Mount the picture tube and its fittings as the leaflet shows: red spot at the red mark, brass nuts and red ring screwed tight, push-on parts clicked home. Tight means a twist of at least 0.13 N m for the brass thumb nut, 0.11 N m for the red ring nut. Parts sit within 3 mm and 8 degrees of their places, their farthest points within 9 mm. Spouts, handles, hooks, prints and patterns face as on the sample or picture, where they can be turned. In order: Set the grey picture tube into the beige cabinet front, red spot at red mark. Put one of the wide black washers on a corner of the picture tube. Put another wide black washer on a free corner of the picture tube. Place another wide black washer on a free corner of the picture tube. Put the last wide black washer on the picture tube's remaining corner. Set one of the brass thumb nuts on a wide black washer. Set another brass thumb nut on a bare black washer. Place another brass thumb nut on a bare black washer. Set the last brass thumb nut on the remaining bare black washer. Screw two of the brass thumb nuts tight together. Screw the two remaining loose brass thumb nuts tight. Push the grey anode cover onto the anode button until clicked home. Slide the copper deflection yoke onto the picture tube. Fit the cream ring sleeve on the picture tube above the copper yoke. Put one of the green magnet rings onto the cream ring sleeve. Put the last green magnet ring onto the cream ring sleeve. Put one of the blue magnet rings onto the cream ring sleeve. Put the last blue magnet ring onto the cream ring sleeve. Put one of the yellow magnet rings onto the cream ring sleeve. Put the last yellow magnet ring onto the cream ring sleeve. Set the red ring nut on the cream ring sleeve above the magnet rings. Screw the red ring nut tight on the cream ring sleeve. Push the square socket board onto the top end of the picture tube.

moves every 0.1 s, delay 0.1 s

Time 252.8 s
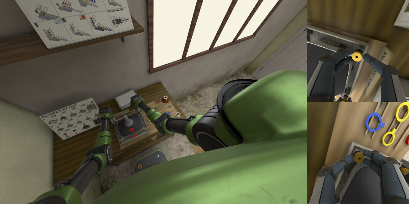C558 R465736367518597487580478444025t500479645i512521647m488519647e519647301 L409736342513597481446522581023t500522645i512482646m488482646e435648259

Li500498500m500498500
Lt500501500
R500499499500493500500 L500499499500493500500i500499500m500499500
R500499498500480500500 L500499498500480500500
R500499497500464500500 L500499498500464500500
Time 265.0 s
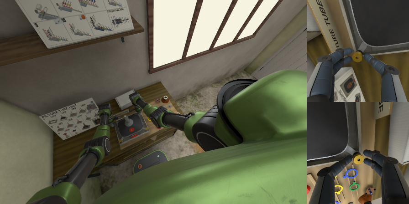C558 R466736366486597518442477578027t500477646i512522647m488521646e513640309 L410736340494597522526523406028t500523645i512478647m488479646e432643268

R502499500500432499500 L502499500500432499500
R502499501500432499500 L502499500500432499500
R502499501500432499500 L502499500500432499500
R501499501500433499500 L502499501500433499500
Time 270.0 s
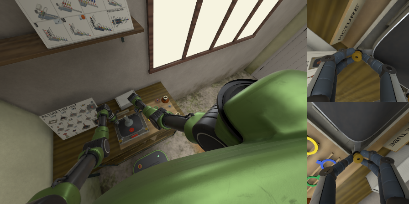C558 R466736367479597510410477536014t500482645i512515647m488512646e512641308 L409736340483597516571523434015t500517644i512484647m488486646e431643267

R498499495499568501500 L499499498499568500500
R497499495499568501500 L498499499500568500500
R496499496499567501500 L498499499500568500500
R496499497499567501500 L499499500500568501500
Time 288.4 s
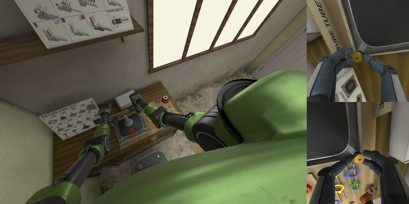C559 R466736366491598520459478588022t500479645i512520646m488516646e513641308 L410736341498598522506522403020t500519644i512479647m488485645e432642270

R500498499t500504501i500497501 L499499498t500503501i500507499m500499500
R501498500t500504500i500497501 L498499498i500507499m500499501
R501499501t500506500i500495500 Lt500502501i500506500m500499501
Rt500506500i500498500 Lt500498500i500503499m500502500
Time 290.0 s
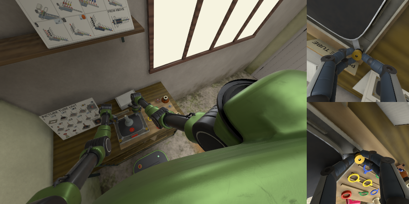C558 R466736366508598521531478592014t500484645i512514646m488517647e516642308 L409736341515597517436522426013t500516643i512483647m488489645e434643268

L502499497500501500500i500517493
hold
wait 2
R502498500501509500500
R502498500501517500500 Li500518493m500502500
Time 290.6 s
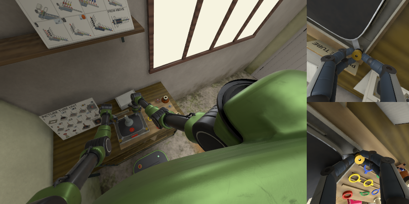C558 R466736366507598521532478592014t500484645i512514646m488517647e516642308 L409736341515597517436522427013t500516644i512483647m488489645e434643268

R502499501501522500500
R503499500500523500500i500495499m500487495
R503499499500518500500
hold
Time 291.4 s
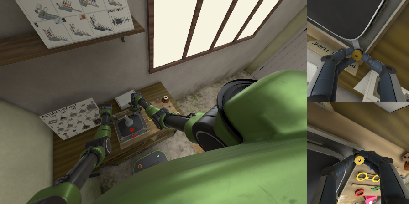C559 R466736367512598518555478580013t500485645i512512646m488518647e517643307 L409736341515597517436522427013t500516644i512483647m488489645e434643268

Rt500507498i500499500m500492498 Lt500495499i500510497m500501500
Rt500501500i500499500m500500501 Lt500500499i500501500m500501500
Rt500499500i500502500m500501500 Lt500501500i500499500m500498500
Rt500497500i500503500m500502500 Lt500503500i500498500m500497500
Rt500497499i500505500m500504499 Lt500504500i500497499m500495500
Rt500493499i500512500m500507499 Lt500507501i500493499m500488501
Rt500493500i500513500m500504499 Li500494499m500486501
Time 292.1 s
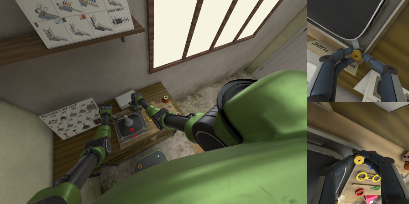C559 R466736367513597518556478580023t500480645i512517646m488523647e517643307 L408736341515597517436522427022t500521644i512478647m488487645e434643268

Ri500509501m500502500 Lt500504501i500496499m500484501
Ri500503501 Li500499500m500489501
Rt500498501 Lm500498501
L500499500m500502501
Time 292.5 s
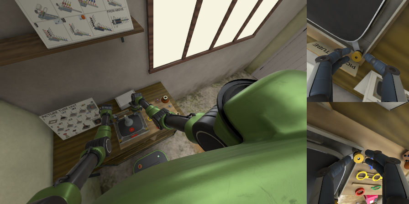C558 R466736367513597518556478580032t500475645i512525647m488525647e516643307 L408736341515597517436522427035t500525645i512475647m488472647e433643268

Rt500498501 Li500501500m500504500
Lt500501501
Rt500497501
hold
R501500499
Lt500495500i500505500m500504500
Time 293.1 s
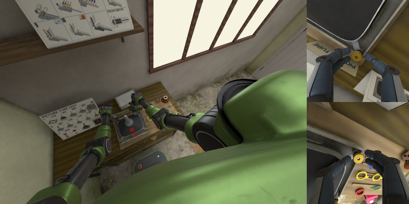C558 R466736367513598518556478580033t500475646i512524647m488525647e516643307 L409736341515597517436522427034t500526646i512475647m488475647e433643268

Lt500494500i500506500m500505500
L501499500t500494500i500506500m500505500
Lt500494500i500506500m500505500
Rt500497501 Lt500494500i500506500m500505500
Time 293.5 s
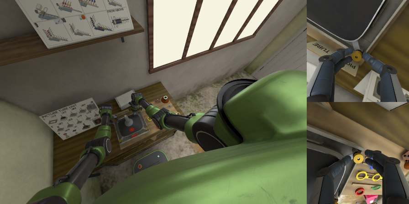C558 R466736367513598518556478580033t500475646i512524647m488525647e516643307 L409736341515597517436522427021t500519646i512482647m488481647e433643268

Lt500499500i500506500m500505500
Rt500496500 Li500501499m500505500
Lt500497499i500503499m500501500
Lt500490496i500507497m500504498
L500499499t500484494i500511496m500508497
Lt500480492i500514495m500512495
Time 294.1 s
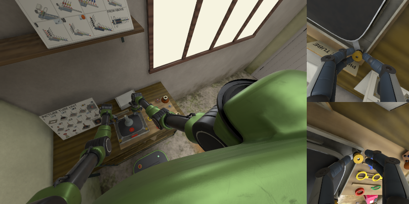C558 R466736367513597518556478580034t500474645i512524647m488525647e516643307 L409736341515597517436522427016t500517646i512484647m488485646e433643268

hold
Lt500482493
Rt500498501 Lt500483493i500515495
Lt500484494i500514495m500510496
Lt500483493i500515495m500511496
L501498499500502500500i500515494
L500499500500511500500
L500499500500521500500t500485494i500513495m500509496
L500499500501529500500t500488495i500511496m500507497
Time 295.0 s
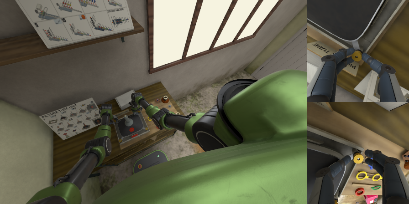C558 R466736367513598518556478580034t500474645i512524647m488525647e516643307 L409736341516597516432522431015t500517645i512484647m488486646e434643268

Rt500498501 L500498500501531500500
L500498500500524500500t500487495i500512495
Lt500486495i500513495m500508498
Lt500484494i500515494m500509497
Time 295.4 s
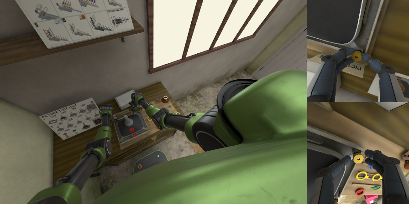C558 R466736367513598518556478580033t500474646i512524647m488525647e516643307 L409736342520597510414523454014t500516645i512484647m488486646e434644267

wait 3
Lt500492497i500508497m500505498
Lt500501500i500501500m500501500
Lt500501500i500499500m500498500
Lt500502500i500497500m500497500
Lt500503500i500496500m500495500
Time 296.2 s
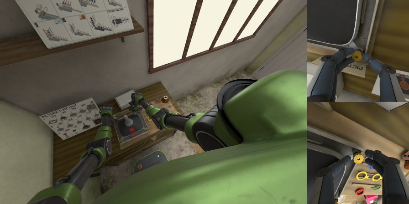C558 R466736367513598518556478580033t500474646i512524647m488525647e516643307 L409736342520597510413522456017t500518646i512483648m488486646e434644267

Lt500508500i500492499m500491500
Lt500508500m500490500
Lt500505500m500493500
Li500498500
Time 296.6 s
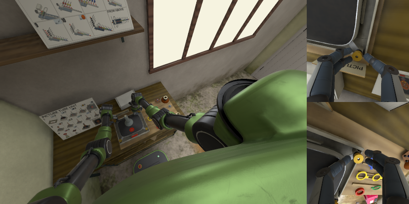C558 R466736367513598518556478580033t500474646i512524647m488525647e516643307 L409736342520597510413522456032t500526646i512476647m488477646e434644267

Rt500498500
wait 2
R500492497 L499491498
R501483496 L496482496
R508472497500502500500 L488470493500503502500
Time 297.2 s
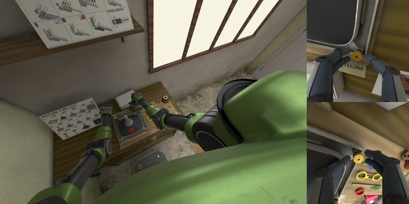C558 R466736367513598518556478580034t500474645i512524647m488525647e516643307 L408736342520597510413522456035t500526646i512475647m488475646e434644266

R520467501499505501500t500501500 L479463488499506504500
R539472507498510502500 L465463481497513508500
R554480514497513503500 L454467477496519511500
R564488519496515503500 L449473474496522513500
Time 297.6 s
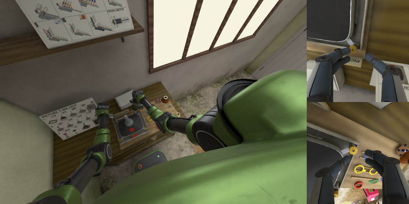C558 R471727367513598517560479577034t500473646i512524647m488525647e522647302 L403726339517598508410519461035t500526646i512475647m488475646e434648261

R568491521496516503500 L449477475496522513500
R570492521496516503500 L458482479497518512500
R570492521497517504500 L469487484498513509500
R571492521497517504500 L483492490
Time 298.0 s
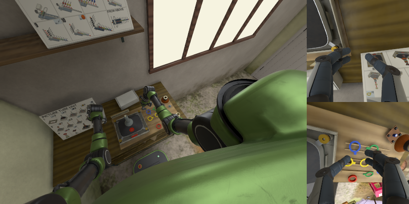C558 R491723373511599510573485567034t500474646i512524647m488525647e532650301 L386718331505600501402505483035t500526646i512475647m488475646e433650254

R571492521497517504500 L492496494
R571493521497517504500
R570493521498517504500 L500499499500501501500
R570493521498517504500
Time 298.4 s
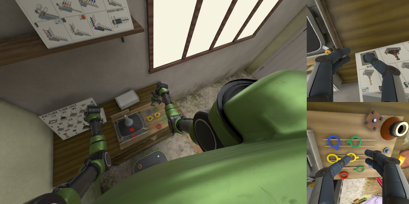C558 R517721381507600504586492550034t500474646i512524647m488525647e542650303 L381716329500600500401500489035t500526646i512475647m488475646e433651251

R569492521498516504500
R566492519498516504500
R561493517499514503500
R549494514499512503500
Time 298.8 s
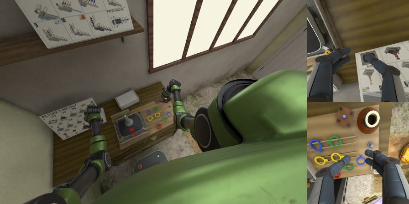C558 R536719387503600501593497536034t500474646i512524647m488525647e548649307 L381716329500600500400500490035t500526646i512475647m488475646e433651251

R535495509499508502500
R521496505500505501500
hold
hold
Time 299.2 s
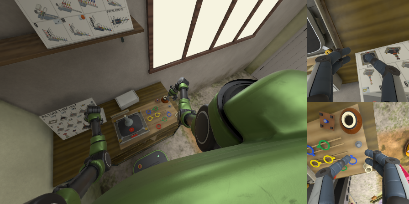C558 R549718391500600500597500525034t500474646i512524647m488525647e553646311 L381716329500600500400500490035t500526646i512475647m488475646e433651251

hold
hold
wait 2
R499499499
L499500498
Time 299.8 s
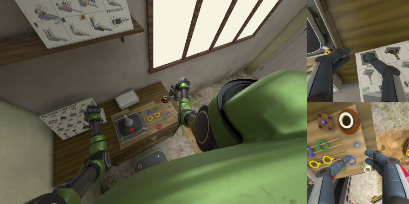C558 R550718391500600500597500525034t500474646i512524647m488525647e554646311 L381716329500600500400500490035t500526646i512475647m488475646e433651251

hold
hold
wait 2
R499501499 L500501499
R499507499e500507502 L500507499e499507502
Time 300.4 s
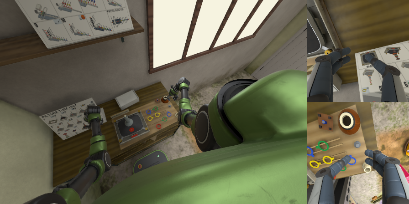C558 R550718391500600500597500525034t500474646i512524647m488525647e554646311 L381716329500600500400500490035t500526646i512475647m488475646e433651251

R500516499e500516502 L500516499e499516502
R500525498e500524502 L500525499e499524502
R500532499e500526503 L500532499e499527502
R500531499e500527503 L499531499e499527502
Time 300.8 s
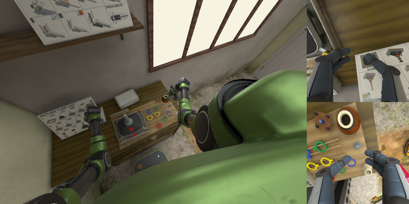C558 R550718391500600500597500525034t500474646i512524647m488525647e554645311 L381717329500600500400500490035t500526646i512475647m488475646e433650251

R500529499e500527503 L499530499e499527502
R500526499e500527502 L499527499e499527502
R500526498e500527502 L500526499e499527502
R500525498e500527502 L500525499e499527501
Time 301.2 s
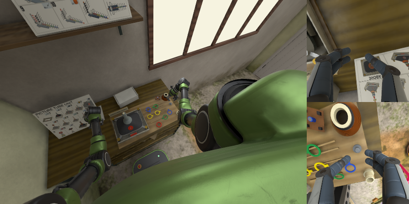C558 R550719391500600500597500525034t500474646i512524647m488525647e554645311 L381718329500600500400500490035t500526646i512475647m488475646e433650251

R500521499e500527501 L500521499e500527501
R500514499e500521501 L500514499e500521501
hold
hold
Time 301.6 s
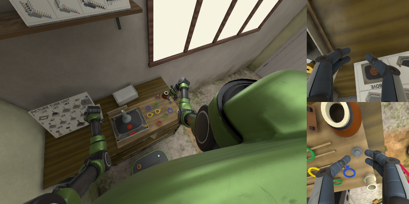C559 R550718391500600500597500525034t500474646i512524647m488525647e554646311 L381716329500600500401500490035t500526646i512475647m488475646e433651251

hold
hold
L504492497500502500500t500506500i500494500m500494501
R499499499 L509482495500505500500
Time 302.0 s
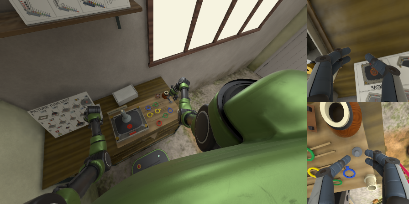C558 R550717391500600500597500525034t500474646i512524647m488525647e554647311 L381715329500600500400500490037t500527646i512474647m488474646e433651251

L515467492500510500500m500495500
L520454488500514500500
L525443486500517500500
L528437484500519499500
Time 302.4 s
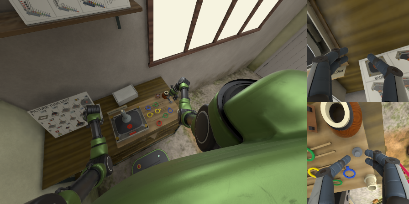C558 R550717391500600500597500525034t500474646i512524647m488525647e554647311 L387703326500600500400500503046t500532646i512469647m488469646e437654245

L531435484500521499500
L533435485500522499500
L536437486500523500500
L540440486500524500500
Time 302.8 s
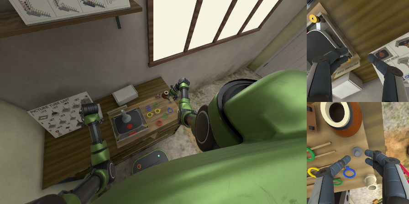C558 R550717391500600500597500525034t500474646i512524647m488525647e553646311 L396685322500600501403500524046t500532646i512469647m488469646e439655240

L547446488500527500500
L554455491499530499500
L562468498499533499500
L566480506499534499500
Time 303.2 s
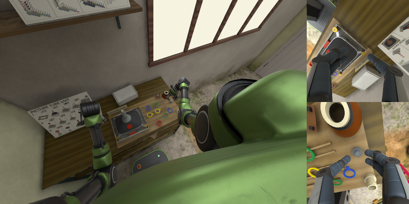C558 R550717391500600500597500525034t500474646i512524647m488525647e553646311 L413667319500600500417500556046t500532646i512469647m488469646e443656237

L568486516500534500500
L566486523500534499500
L561484529500532499500
L554483530500529499500
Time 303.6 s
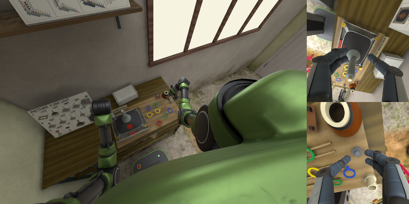C558 R549717391500600500597500525034t500474646i512524647m488525647e553646311 L432662324500600500440500580046t500532646i512469647m488469646e445656238

L541485525500522499500
L529488517501516499500
L516492509501509499500
L508495504
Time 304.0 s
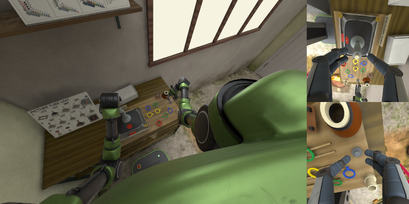C558 R549718391500600500597500525034t500474646i512524647m488525647e553646310 L446658332500600500462500592046t500532646i512469647m488469646e448654246

hold
L501499499500501500500
hold
R500499499
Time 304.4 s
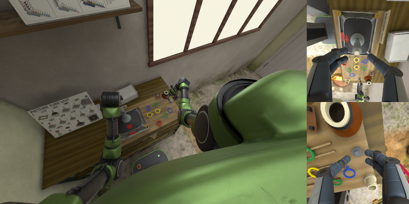C558 R549717391500600500597500525034t500474646i512524647m488525647e553647311 L447657333500600500464500593046t500532646i512469647m488469646e448654247

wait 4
L499499498
hold
hold
R497503497t500505500i500495500m500495500
R495508495
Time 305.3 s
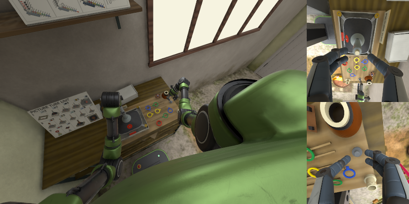C558 R549718391500600500597500525032t500475646i512524647m488524647e553647311 L447657332500600500464500593046t500532646i512469647m488469646e448654247

R495514494499500500500t500502500i500498500m500498500
R497518496t500507498i500495499m500495499
R499517498t500503499i500498499m500497499
R500513498t500507498i500495498m500495498 L499500499
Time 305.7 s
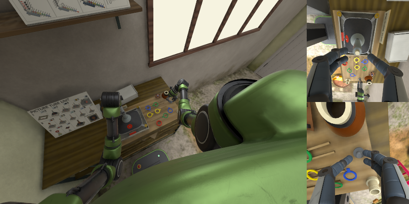C558 R548722390500600499597500525022t500480645i512519646m488520646e553647311 L447657332500600500464500593046t500532646i512469647m488469646e448654247

R500507499t500498501i500501501m500501501
R500503498i500502501
Ri500502501m500502501
hold
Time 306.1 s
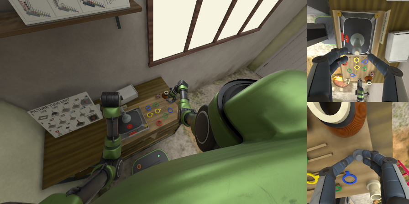C558 R548725390500600499597500525022t500480645i512519647m488519647e553646312 L447657332500600500464500593046t500532646i512469647m488469646e448654247

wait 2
Rt500505500i500495500m500495500
hold
Rt500505500i500495500m500495500
Rt500505500i500495500m500495500
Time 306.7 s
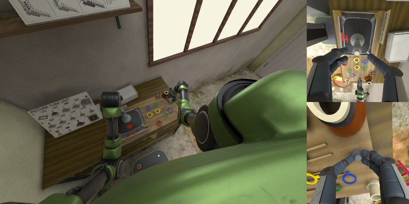C558 R548725390500600499597500525015t500483646i512516647m488516647e553646312 L447657332500600500464500593046t500532646i512469647m488469646e448654247

Rt500500499i500499500m500495500
Rt500509496i500492497m500493497
Rt500519491i500485493m500486493
Rt500520491i500484493m500484493
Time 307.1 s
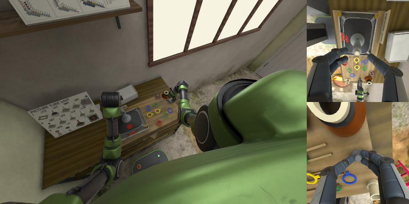C558 R548725390500600499597500525013t500484645i512515647m488514647e553646312 L447657333500600500464500593046t500532646i512469647m488469646e448654247

Rt500519492i500485494m500485494
hold
Rt500519491i500484493m500485493
Rm500484493
Rt500520491i500483493
Rt500520490
R500498499t500521490i500482492m500483492 L500500498
R499491499m500482492 L500506498
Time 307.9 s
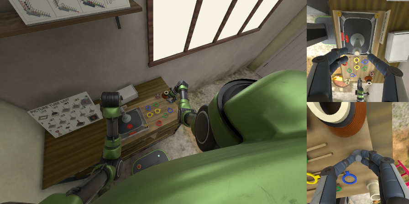C558 R548725390500600499597500525013t500485645i512516647m488515647e553646312 L447657333500600500464500593046t500532646i512469647m488469646e448654247

R498483498501500500500t500522489i500481492 L500513498
R491473491503500500500 L500523498
R482468480506501501500t500523488i500481491m500481491 L500529498
R470471467509501502500i500480491 L500528498
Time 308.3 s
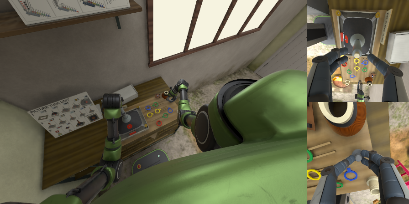C559 R547720389500600501597500525013t500485645i512516647m488515647e552647309 L447662332500600500464500593046t500532646i512469647m488469646e448654245

R461477457512502503500t500525487i500479490m500479490 L500522497
R454483450513501504500 L500513498
R452486448514501504500 L500507498
R451488447515500504500 L500503499
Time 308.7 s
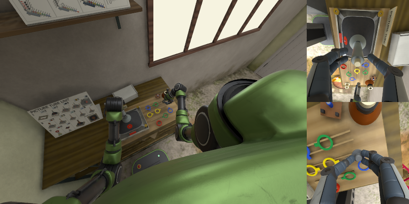C558 R533712375497599516597499523013t500485645i512516647m488515647e547656284 L447669332500600500464500593046t500532646i512469647m488469646e448655241

R452488448515500504500
R452488448515499504500
R452488448515498505500
R452488447515498505500
